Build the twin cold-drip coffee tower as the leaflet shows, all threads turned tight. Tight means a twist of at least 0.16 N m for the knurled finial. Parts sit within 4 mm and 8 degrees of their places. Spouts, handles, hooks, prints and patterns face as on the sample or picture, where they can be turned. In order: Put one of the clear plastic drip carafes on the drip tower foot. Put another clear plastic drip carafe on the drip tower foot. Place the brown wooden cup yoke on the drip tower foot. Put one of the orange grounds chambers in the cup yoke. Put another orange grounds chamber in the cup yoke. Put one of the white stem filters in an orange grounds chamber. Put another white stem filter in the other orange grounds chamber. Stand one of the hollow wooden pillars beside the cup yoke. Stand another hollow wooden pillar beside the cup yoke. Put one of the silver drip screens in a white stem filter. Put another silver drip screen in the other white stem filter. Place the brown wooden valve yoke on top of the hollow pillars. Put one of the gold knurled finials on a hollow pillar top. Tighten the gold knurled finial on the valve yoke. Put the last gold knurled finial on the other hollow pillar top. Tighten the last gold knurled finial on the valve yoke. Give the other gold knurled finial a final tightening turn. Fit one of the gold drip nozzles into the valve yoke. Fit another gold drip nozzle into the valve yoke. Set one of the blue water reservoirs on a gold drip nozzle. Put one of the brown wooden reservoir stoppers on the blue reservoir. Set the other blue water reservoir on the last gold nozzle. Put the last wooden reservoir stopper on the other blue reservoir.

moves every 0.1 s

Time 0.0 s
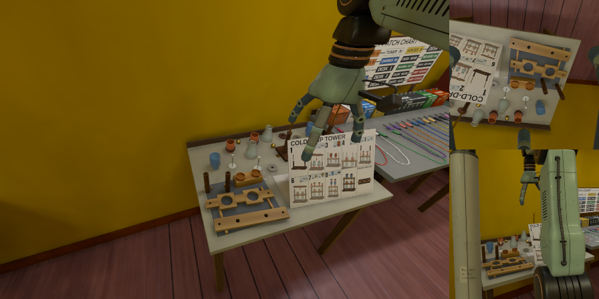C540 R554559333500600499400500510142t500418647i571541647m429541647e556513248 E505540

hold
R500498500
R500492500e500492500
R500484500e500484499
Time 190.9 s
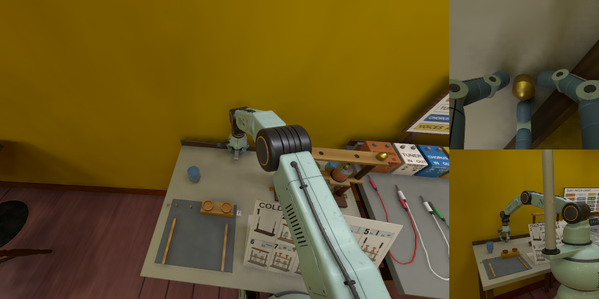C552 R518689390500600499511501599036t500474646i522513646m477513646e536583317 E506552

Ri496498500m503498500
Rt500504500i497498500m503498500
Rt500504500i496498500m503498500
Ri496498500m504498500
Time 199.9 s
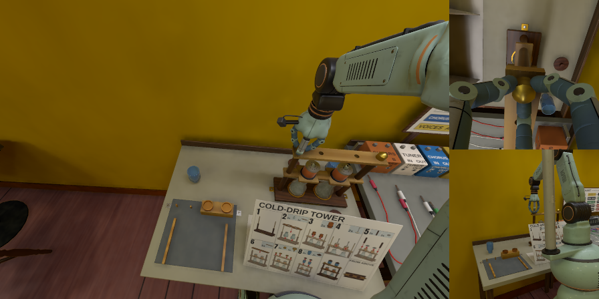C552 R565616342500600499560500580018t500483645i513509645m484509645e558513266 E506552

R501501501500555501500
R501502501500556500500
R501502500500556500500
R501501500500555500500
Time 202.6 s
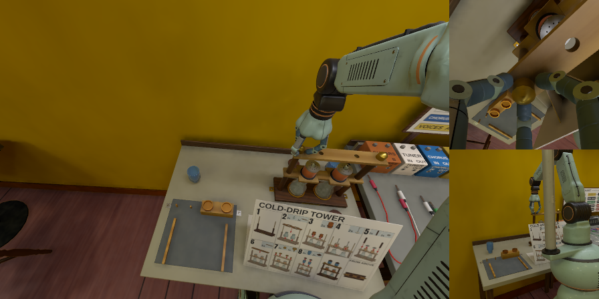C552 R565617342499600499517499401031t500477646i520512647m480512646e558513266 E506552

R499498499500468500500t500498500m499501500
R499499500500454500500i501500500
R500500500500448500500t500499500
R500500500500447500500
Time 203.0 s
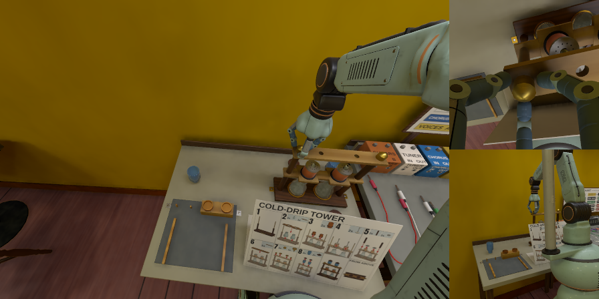C552 R565616342500600499571500430033t500475646i521512647m479513646e558513266 E506552

R500500500501446500500
R500500500501446500500
R500500500500447500500
R500500500499447500500
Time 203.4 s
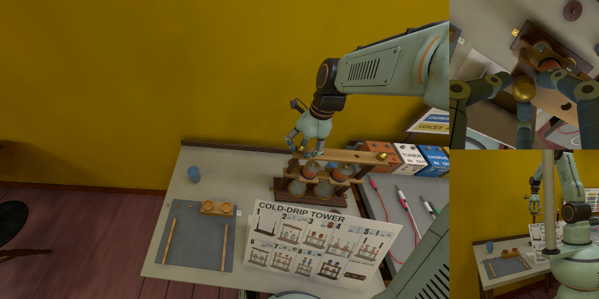C552 R565616342500600500600500504034t500475646i521512647m479513646e558513266 E506552

R500500500500447500500
R500500500500447500500
R500500500500446500500
R500500500500447500500
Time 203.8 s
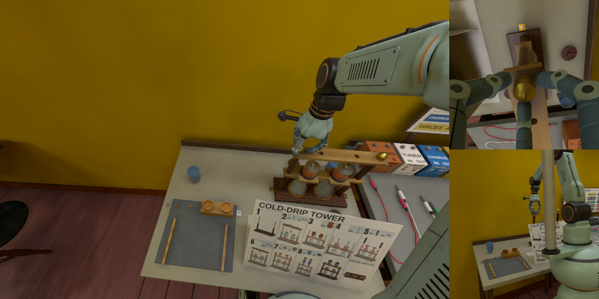C552 R565616342499600500566501575034t500475646i521512647m479513646e558513266 E506552

R500500500500447500500
R500500500500447500500
R500500500500447500500
R500500500500446500500
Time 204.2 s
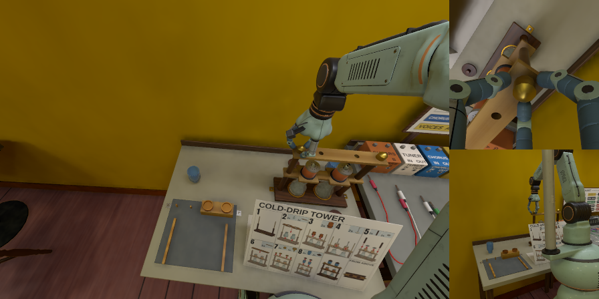C552 R565616342499600500491500600034t500475646i521512647m479513646e558513266 E506552

R500500500500447500500
R500500500500447499500
R500500500500446499500
R500500500500446500500
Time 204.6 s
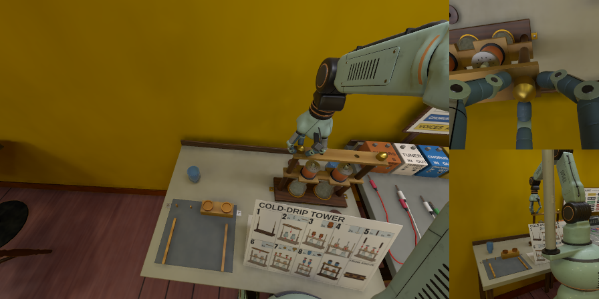C552 R565616342500600500422500562034t500475646i521512647m479513646e558513265 E506552

R500500500500447500500
R500500500500448500500
R500500500500446500500
R500500500500450500500
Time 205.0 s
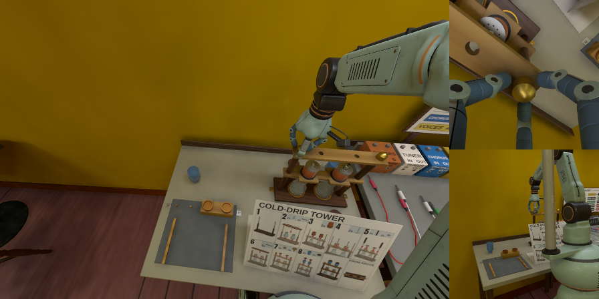C552 R565616342499600500401499486034t500475646i521512647m479513646e558513266 E506552

R500500500500469500500
R500500500500490500500
hold
hold
Rt500504500i495497500m504498500
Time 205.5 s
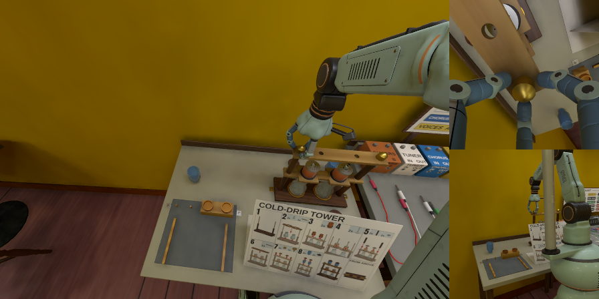C552 R565616342499600500409499459034t500475646i521512647m479513646e558513266 E506552

hold
Rt500504500m504498500
Rt500504500i495497499m504497500
Rt500504500i495497500m504497500
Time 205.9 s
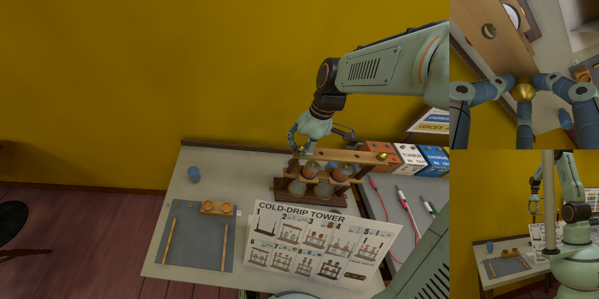C552 R565616342499600500409499459023t500480647i516509647m483510647e558513266 E506552

Rt500504500i499500500m500499500
Rt500505498i492495496m508495496
Rt500517491i477487485m523487486
Rt500527482i466480471m534480472
Rt500529481i464479468m536479469
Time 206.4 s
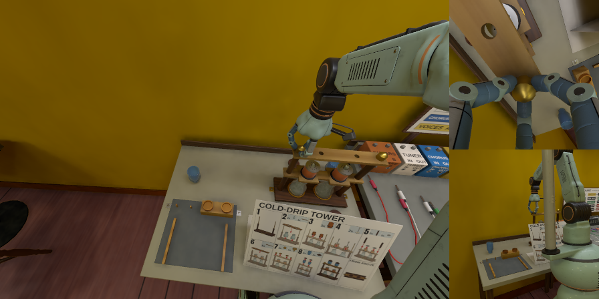C552 R565616342499600499409499459019t500483646i514509646m485509646e558513266 E506552

R500500500500512500500
R500499500500534500500
R500499500500549500500
R500499500500554500500
